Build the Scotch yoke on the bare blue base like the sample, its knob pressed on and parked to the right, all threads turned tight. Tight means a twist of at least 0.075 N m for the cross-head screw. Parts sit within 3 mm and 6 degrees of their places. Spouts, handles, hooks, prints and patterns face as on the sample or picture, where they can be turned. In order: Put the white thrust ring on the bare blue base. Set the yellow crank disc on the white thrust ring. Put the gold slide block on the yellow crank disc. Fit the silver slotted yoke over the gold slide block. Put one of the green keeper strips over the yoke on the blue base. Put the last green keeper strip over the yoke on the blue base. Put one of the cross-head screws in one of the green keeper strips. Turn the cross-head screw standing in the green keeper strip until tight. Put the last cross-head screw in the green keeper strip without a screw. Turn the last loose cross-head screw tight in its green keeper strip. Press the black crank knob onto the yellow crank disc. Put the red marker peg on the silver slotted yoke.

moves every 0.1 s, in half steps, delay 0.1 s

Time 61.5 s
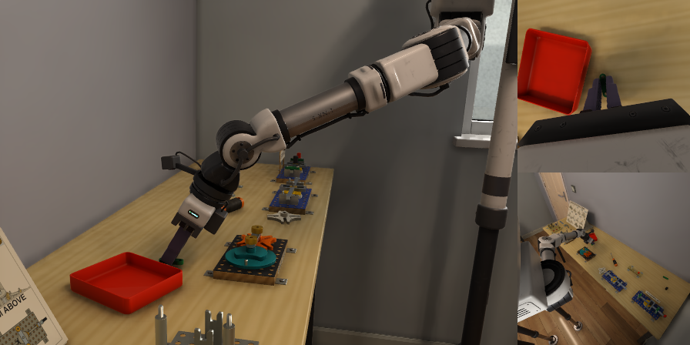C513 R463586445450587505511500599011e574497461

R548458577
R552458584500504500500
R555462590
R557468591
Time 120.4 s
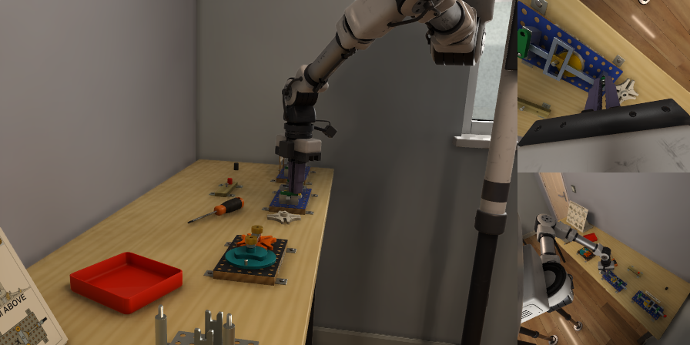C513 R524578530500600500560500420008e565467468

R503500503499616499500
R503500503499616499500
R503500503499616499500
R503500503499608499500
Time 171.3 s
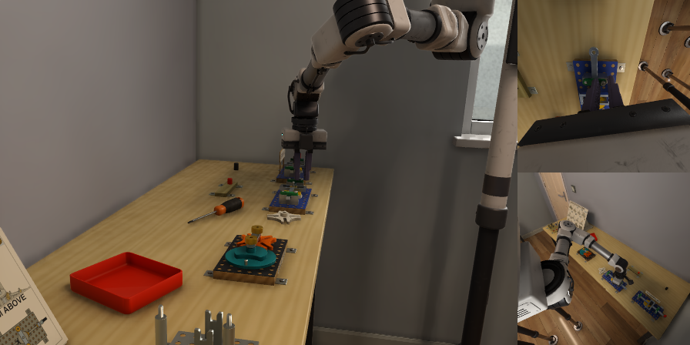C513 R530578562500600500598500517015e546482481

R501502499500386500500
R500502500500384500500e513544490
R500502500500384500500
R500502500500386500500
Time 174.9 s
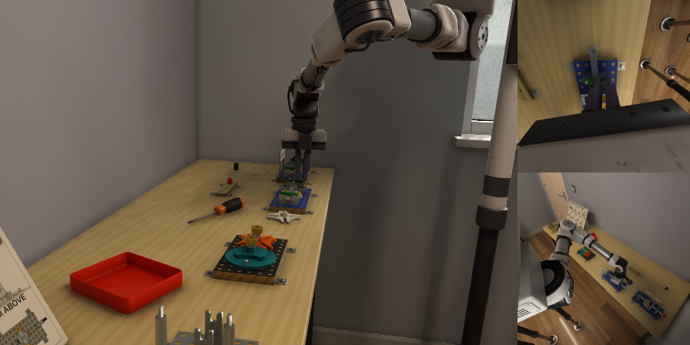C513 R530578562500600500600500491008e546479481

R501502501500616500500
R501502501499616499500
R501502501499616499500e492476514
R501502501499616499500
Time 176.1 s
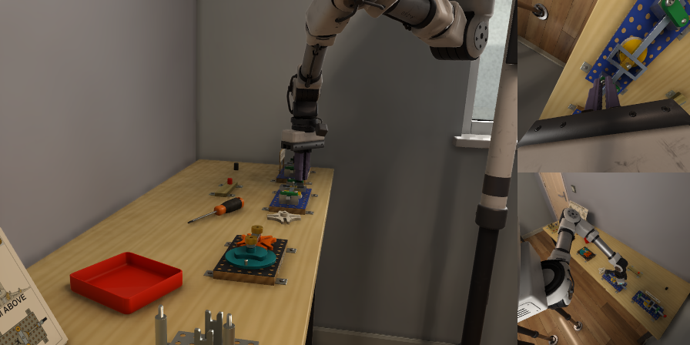C513 R530578562500600500422500438008e542464490

R501500501499506501500
hold
R501500501500502500500
R501500501500514500500
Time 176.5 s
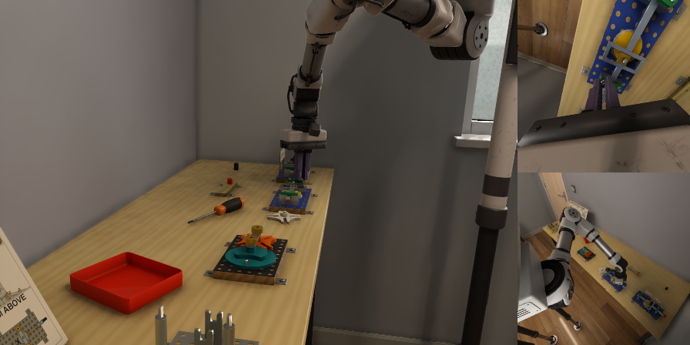C513 R530578562500600500410500456008e541463491

R501500501500526500500
R501500501500522500500
hold
hold
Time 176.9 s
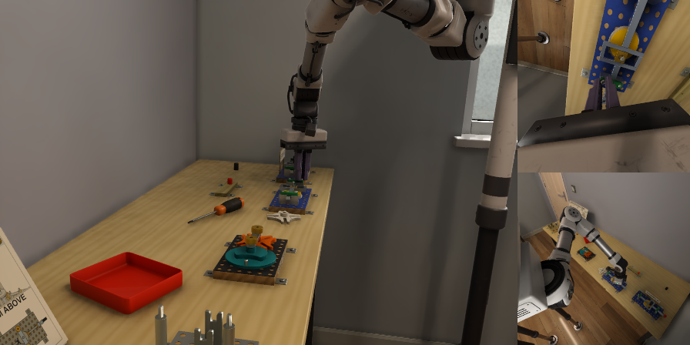C513 R530578562500600500405500468008e541462492

R501500501500496500510
R501500501500494500507
R501500501500494500500
R501500501500494500500
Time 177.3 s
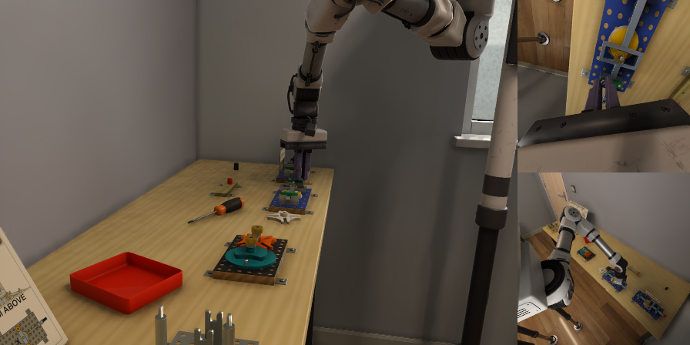C513 R530578562500600500405500468008e541462492

R501502501500494500500
R500500500500488500500
R499500499500454500500
R499500499500414500500
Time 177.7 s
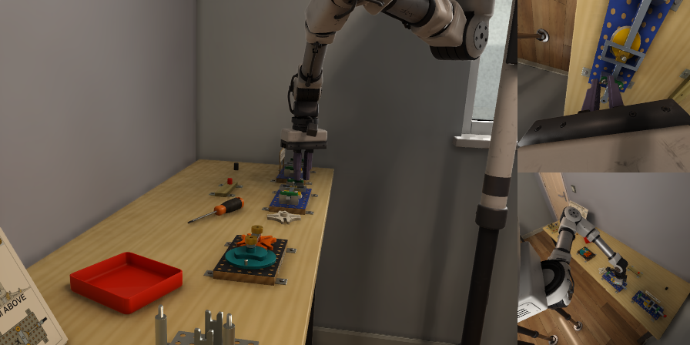C513 R530578562500600500407500463015e541462492

R500500500500394500500
R500500500500390500500
R499500501501390501500e507526482
R500502500501390501500
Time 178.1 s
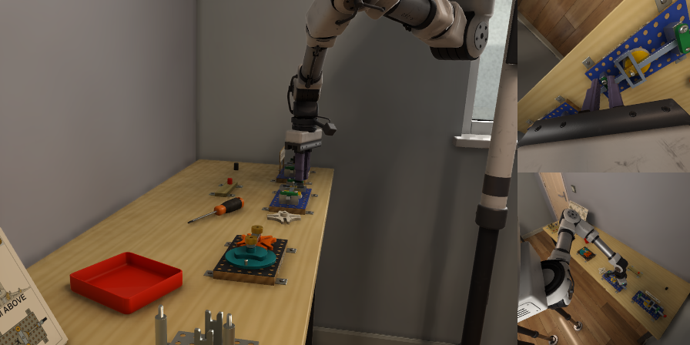C513 R530578562500600500452500412015e542466489

R500502500500392500500
R500500500500392500500
R500500500500390500500
R500500497499390501500
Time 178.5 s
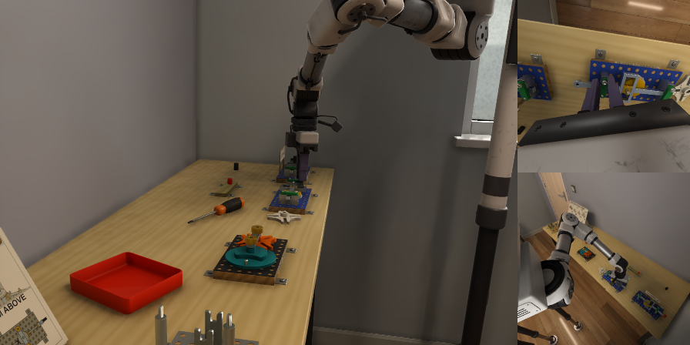C513 R530578562500600500528500404016e543471486

R500502500501390501500e508530486
R500502500501390501500
R499502499500390500500
R500502500500392500500
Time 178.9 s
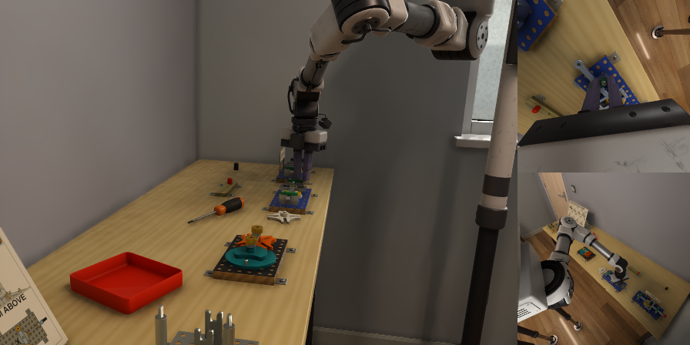C513 R530578562500600500583500444015e545476483

R500502500500392500500e510536487
R500502500499390501500
R499502499499390501500
R500502500501390501500
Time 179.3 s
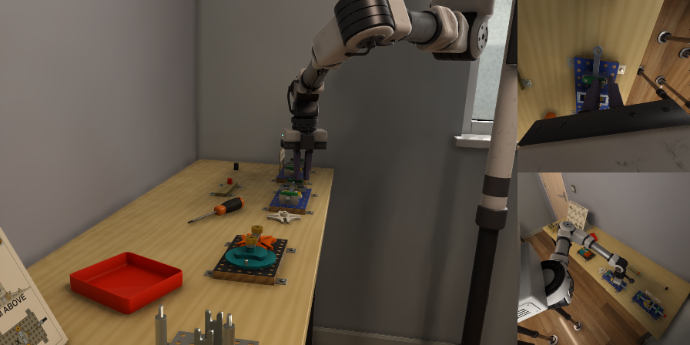C513 R530578562500600500598500519015e547483480

R500502500501390501500
R501502499500390500500e514542488
R500502500500392500500
R500502500500392500500
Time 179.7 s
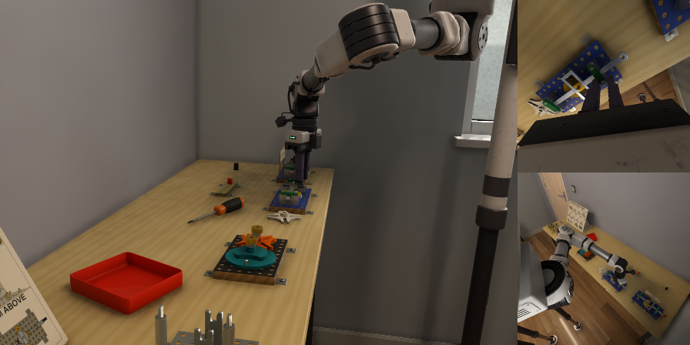C513 R530578562500600500547500588015e549490478

R500502500500390500500
R500502500500390500500
R500500500500390503500
R499500499499390501500e518546493
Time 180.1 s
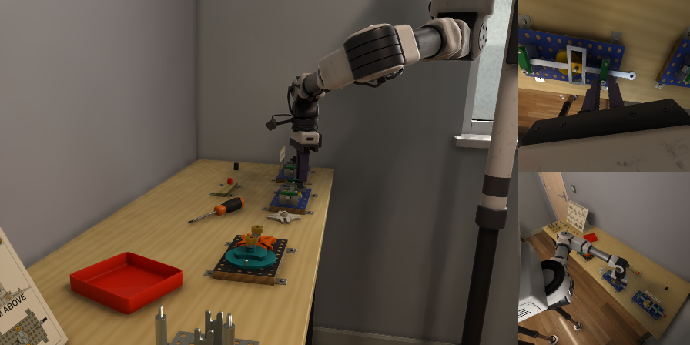C513 R530578562501600500480500598016e552498476

R496500496499390501500
R493500490499396501500
R494500486496432501500
hold
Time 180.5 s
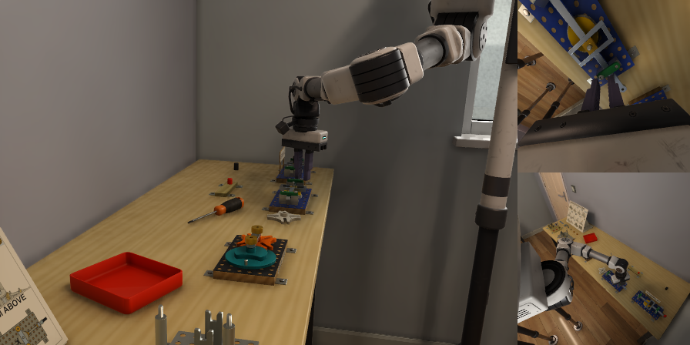C513 R531578564501600502417500556016e555508476

hold
hold
R500502500500502500485
R500502500500504500500
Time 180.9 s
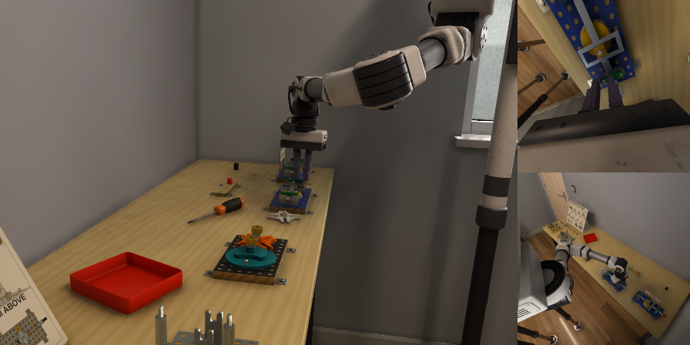C513 R530577562500600500407500538015e556508475

R500502500500506500500
R500502500500506500500
R501502501500506500500
R501502501500514500500
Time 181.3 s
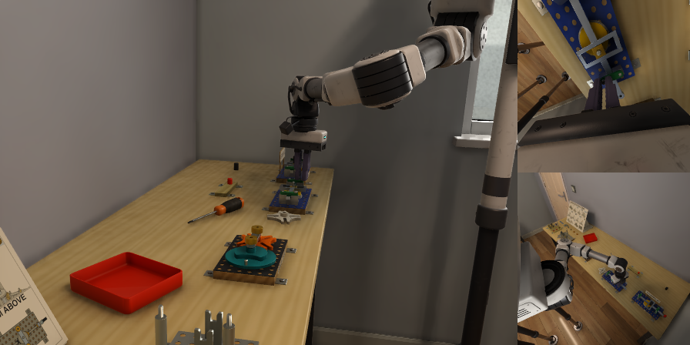C513 R530577562500600500408500540008e556508475

R501502501500550500500
R501502501499590499500
R501502501499610499500e482460505
R501502501499616499500
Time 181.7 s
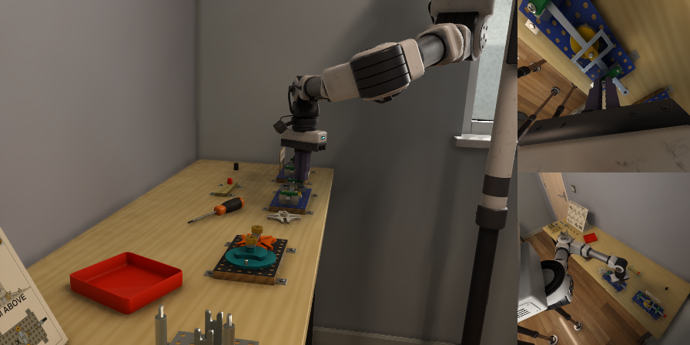C513 R530577562500600500427500568008e554504476

R501502501499616499500
R501502501500618497500
R500502500501618499500
R499502501501616499500
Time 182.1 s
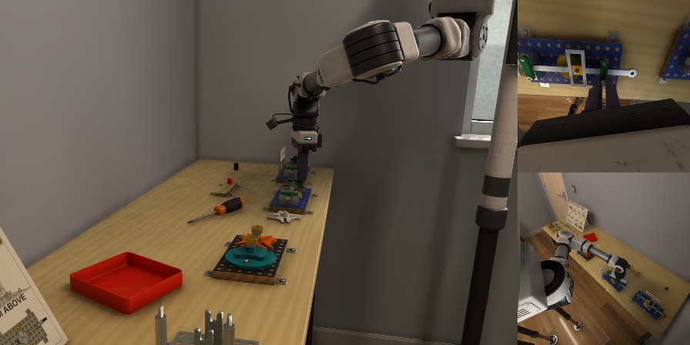C513 R530577562500600499501501600008e550494477

R500502503500616500500
R500502503500618500500e487470513
R501502501499618499500
R501502501500616497500
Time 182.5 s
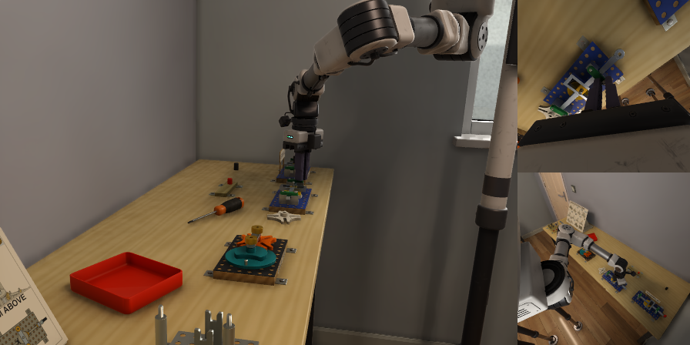C513 R530577562500600500567500575008e548486479

R501502501500616497500
R501502501500618500500
R503502500500618500500
R501502499499616499500
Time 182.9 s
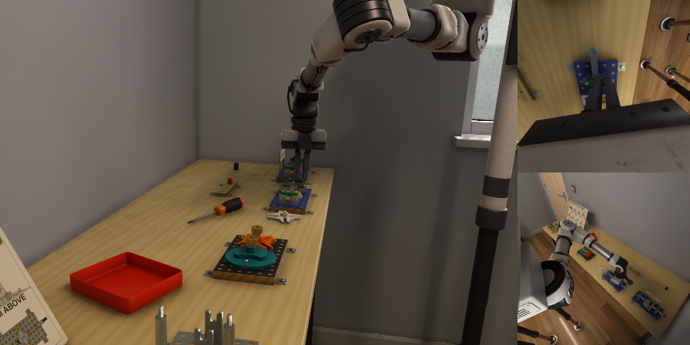C513 R530578562500600500600500490008e545479482

R500502497499616499500e492474514
R499502499499616499500
R499502499499616499500
R497502500500618500500
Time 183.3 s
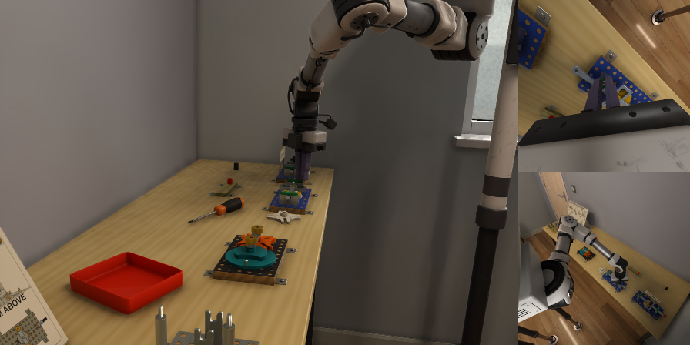C513 R530578562500600500561500420008e544473485

R499502501500618500500
R499502501500618500500e493482516
R499502501500618500500
R500502503500616500500
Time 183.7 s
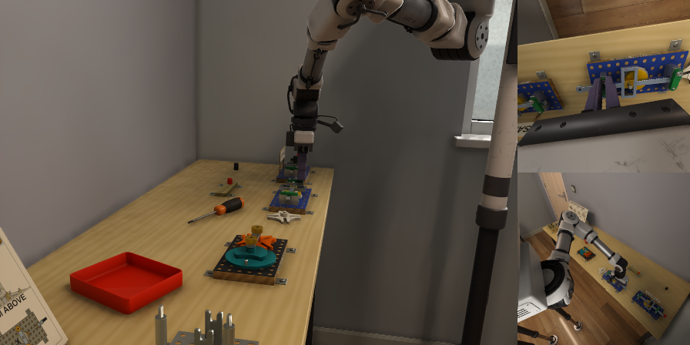C513 R530577562500600500482500402008e542467488

R501502501500616500500
R501502501499610499500
R501502501499572499500
R501502501500528500500
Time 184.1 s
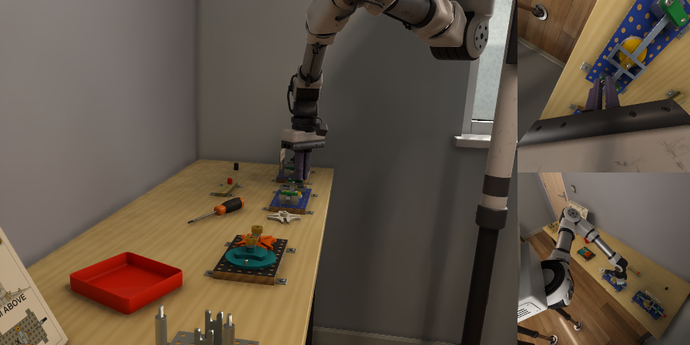C513 R530577562500600500421500438008e541463491

hold
hold
R501502501500502500517
hold
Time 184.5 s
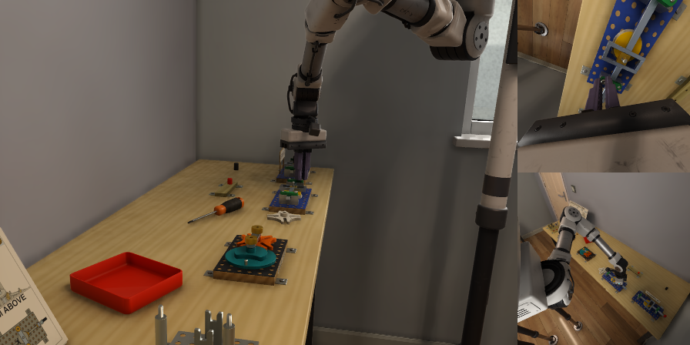C513 R530577562500600500410500456007e541462492

R501502501500500500500
hold
hold
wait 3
R497488506499490499508
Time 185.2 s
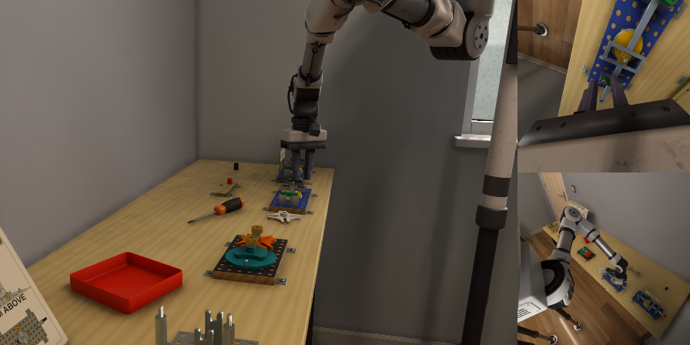C513 R530578562500600500410500457024e541462492

R490476516497476497500
R477472536496444493500
R466478556493414490500
R462484569493398487500
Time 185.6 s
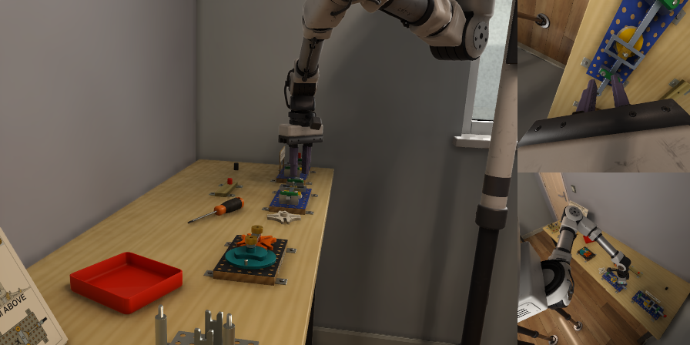C513 R529574564501600499416500446027e539461495

R462488571494396489500
R462490571496396487500
R462492571500396486500
R460496573503396486500
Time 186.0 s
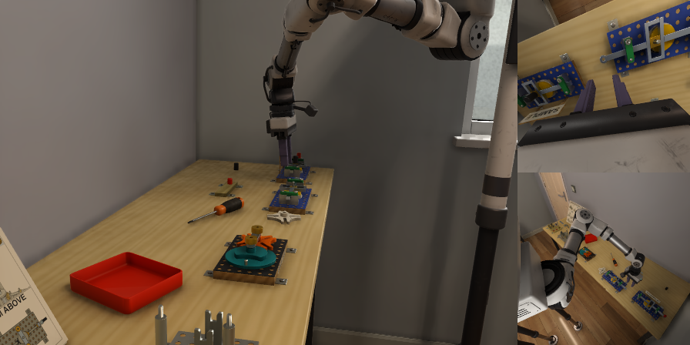C513 R520571580513599499482501402032e532465506

R459500574504396487500
R456504574507396487500
R456504574510396490500
R453506574511394491500
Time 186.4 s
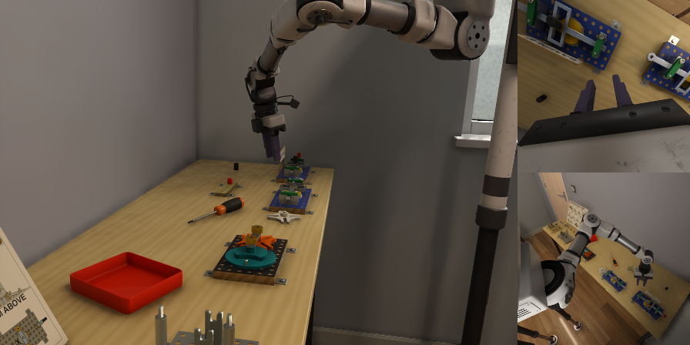C513 R511571596519597514555501416032e529471512

R452506576514396494500
R452508573515398496500e492478543
R452510570516400498500
R456510560513412501500e496444582
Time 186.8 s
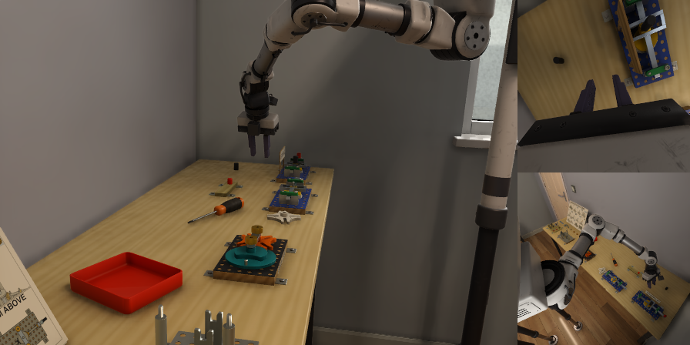C513 R503572610509595531595501468032e527470519

R461512549510428504500e502436596
R465510542510436504500
R468510539510440504500e513448607
R471508533509446506500e511472586
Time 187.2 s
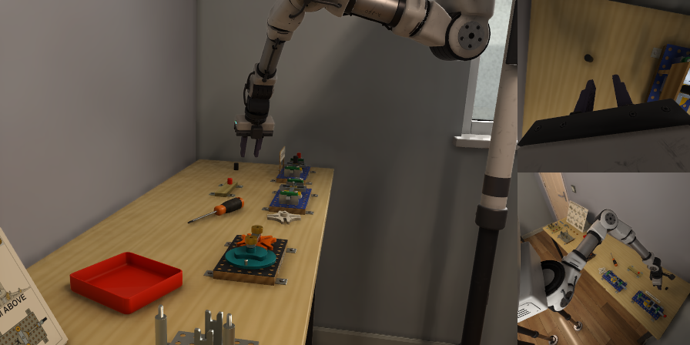C513 R493575623486591538595501532032e527459538

R475510529507452504500e501506545
R476512527506452503500e489540509
R475512529507450504500e481562490
R472512529507448507500e480578486
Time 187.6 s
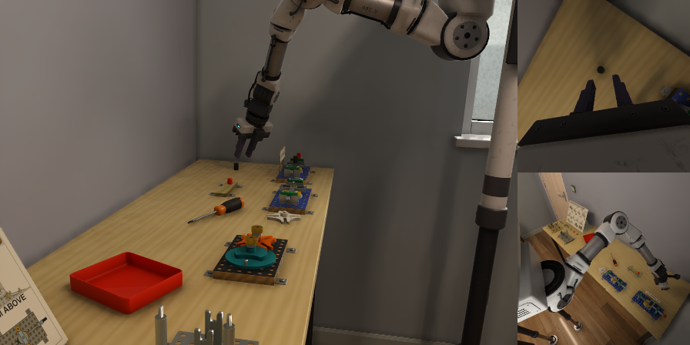C513 R488577629470589535577501564032e527459550

R475510526506454506500e484576490
R483506514504472501500
hold
hold
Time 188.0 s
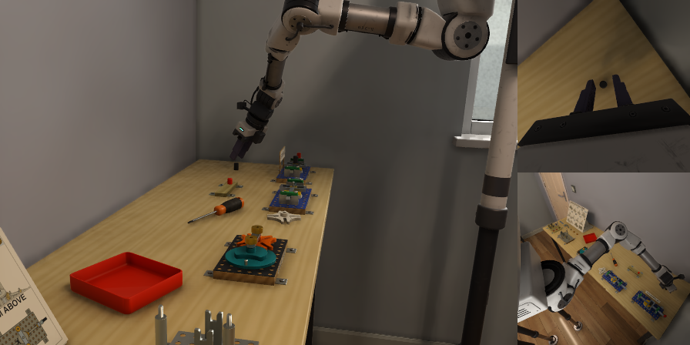C513 R483579634458587527555500584032e524473548

hold
hold
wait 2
R501510499e499512496
R500522497e496530493
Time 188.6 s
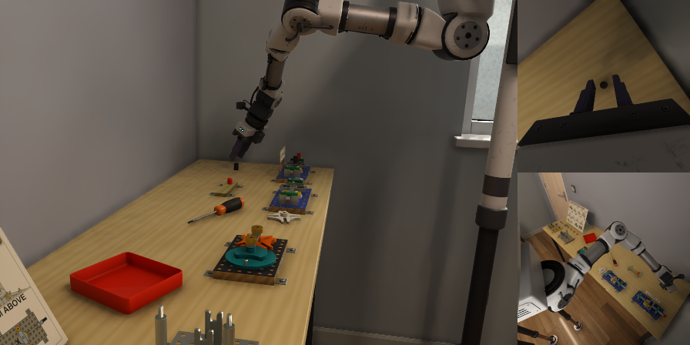C513 R483579634458587527554500584032e524473548

R497526497e496536490
R497524497e497530492
R500522497e498524493
R499518499
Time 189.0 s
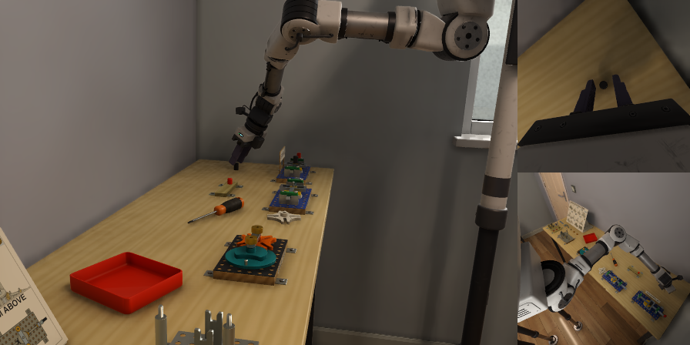C513 R483584634458587527554500584032e523479546

hold
hold
hold
hold
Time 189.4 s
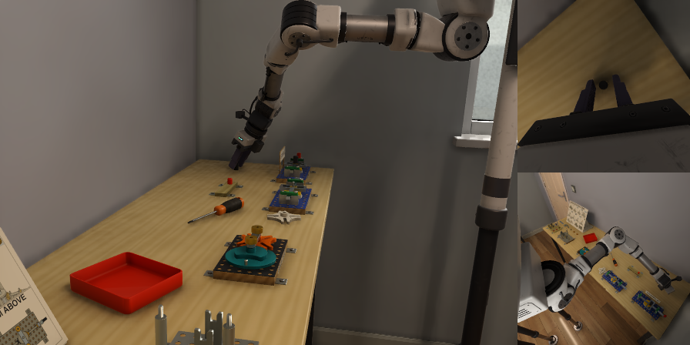C513 R483586634458587527554500584032e523481546

hold
hold
R500500500500500500468
hold
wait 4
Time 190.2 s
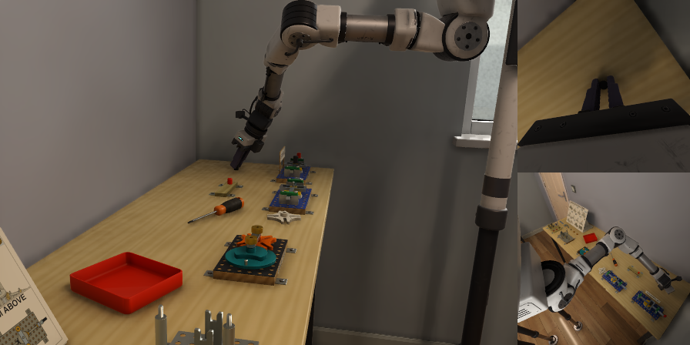C513 R483586634458587527554500584014e523481546

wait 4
R503486497
R505472489
R519462463
R533464437
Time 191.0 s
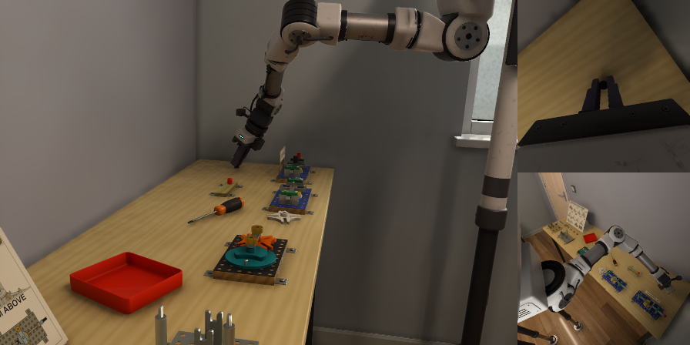C513 R483583633458587527554500584014e523479544

R541464417500498500500
R544466409e516450418
R547470406e520454419
R549474406e525476405
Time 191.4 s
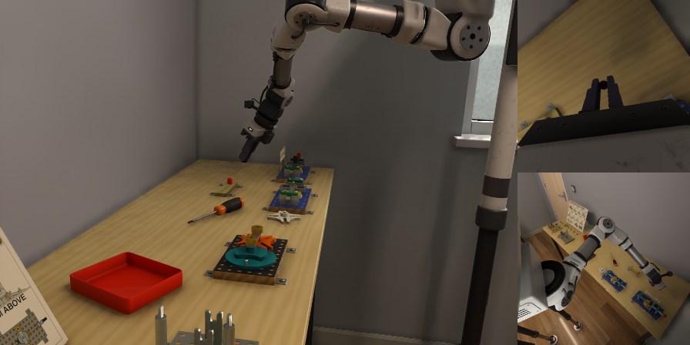C513 R491576617458586527554500584014e525470529

R549480406500498500500e531496391
R546484403
R546486403
R549490403499498499500e552500397
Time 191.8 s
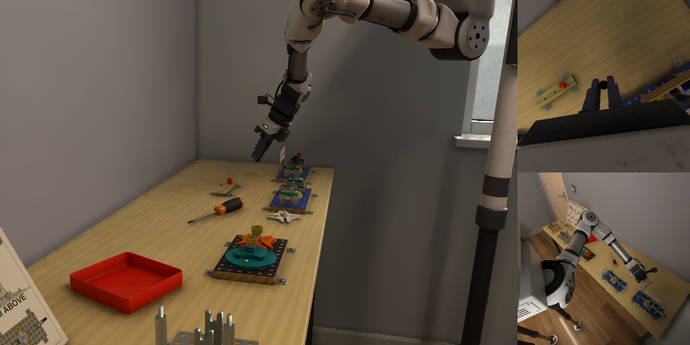C513 R500571599457586527553500585014e531466508

R549494403
R548496404e569510397
R546500403e578514403
R548506404e585512407
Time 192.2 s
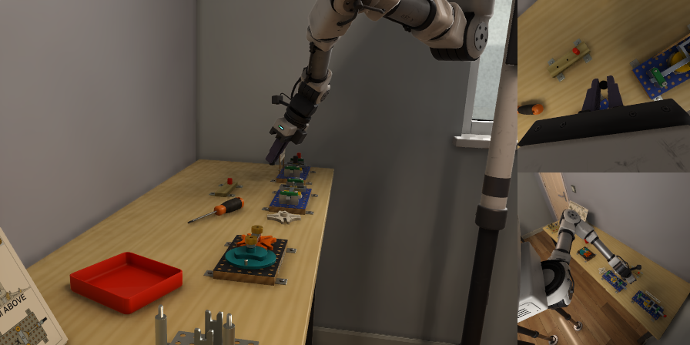C513 R511569577457587526552500585014e544466487

R547512409500498500500e591522415
R544514417e596534421
R533512437e584532436
R521508459e557516461
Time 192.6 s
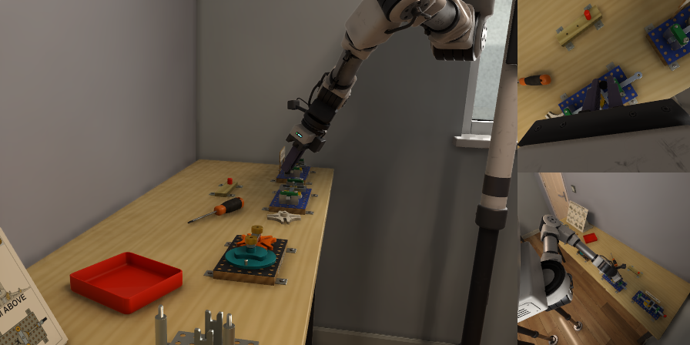C513 R519570560457586526551500586014e563471468

R510506479
hold
R500500500
hold
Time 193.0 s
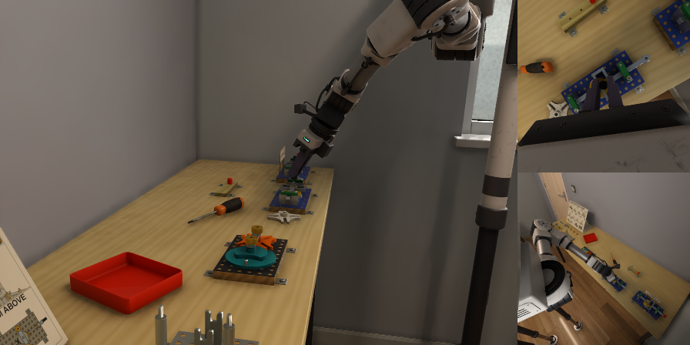C513 R523572552457586526552500586014e571473462

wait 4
R499506499
R497512497
R497514497e503520497
R499512499e506522494
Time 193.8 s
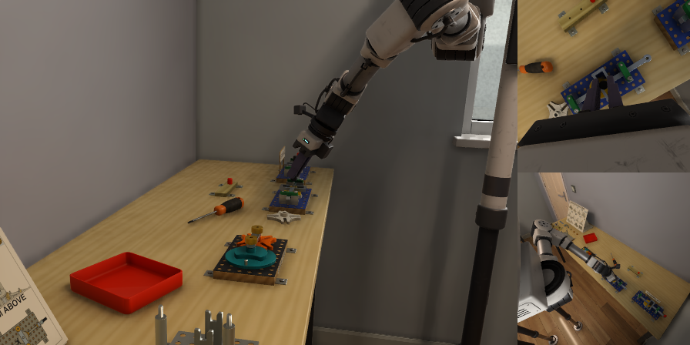C513 R523573552457586526551500586014e570474462

Re506520497
hold
hold
R500506500
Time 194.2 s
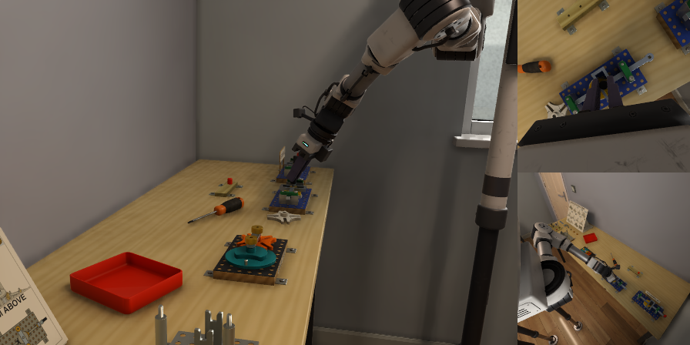C513 R523574552457586526551500586014e571478461

R500512500
R500514500
R500512500e506524497
R501514499e513532493
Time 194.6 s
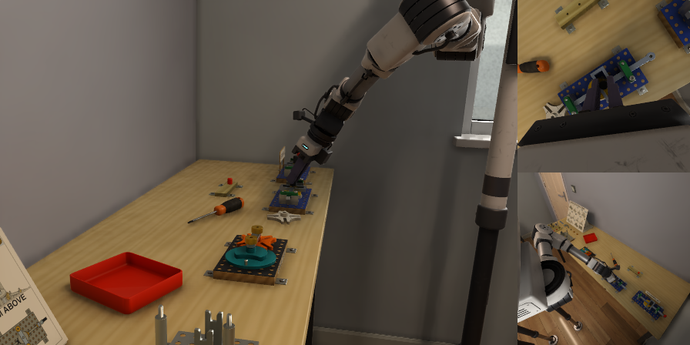C513 R523576552457586526552500586014e571479461

R500516500e510536496
R500520500e507530496
R500524500
R500528500
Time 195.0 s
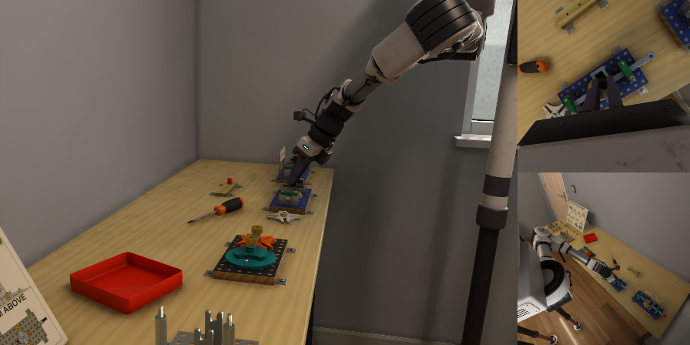C513 R523576552456586526552500586014e574484460

R500532500
hold
hold
R500526500
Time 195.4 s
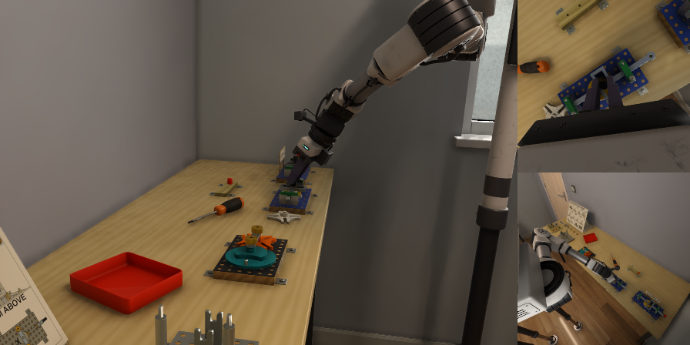C513 R523576552456586527552500586014e575485460

R500520500
R500512500
R500506500
R500500500
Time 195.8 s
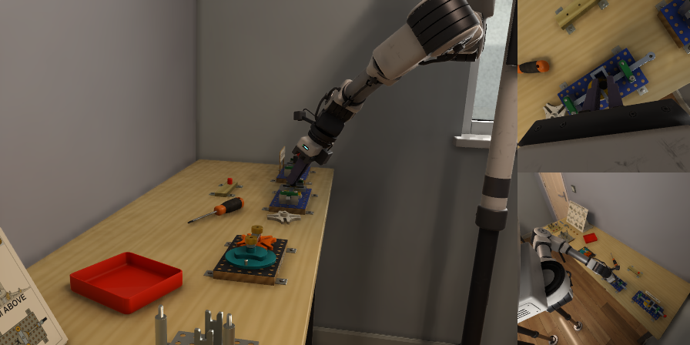C513 R523576552456586526552500586014e575484460

R500494500
R500492500
hold
hold
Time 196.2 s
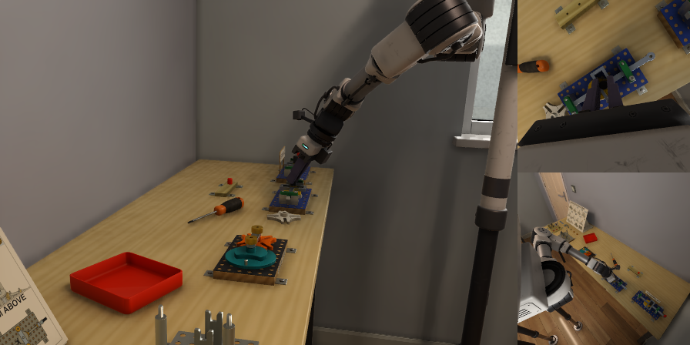C513 R523576552457587526551500586014e574483460

R501498499
R501502499
hold
R500502500
hold
